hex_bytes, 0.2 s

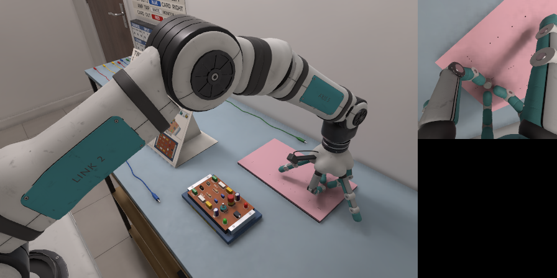R 274 581 503, 0 100 0, 78 0 62, 22, tips 0 -20 133, 113 -37 129, 11 16 133, -11 15 132, -113 -37 129. Base. Camera 1403, -4 61 79, 100 7 0

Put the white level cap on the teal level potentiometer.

8027FA817800800800DBE800800800800800800800800800800800800800800800800800800
